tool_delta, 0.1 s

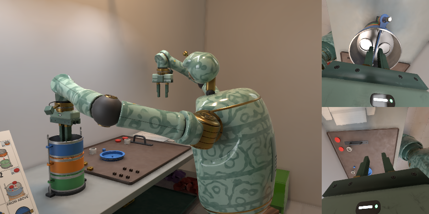R 12 154 1563, 1 100 0, 94 -1 -34, 36. L -352 279 997, 0 100 -1, -86 0 50, 14. Base. Camera 462, 0 14 99, 100 -1 0

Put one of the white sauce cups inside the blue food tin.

R500500500 L500500466500500500500 B500500500
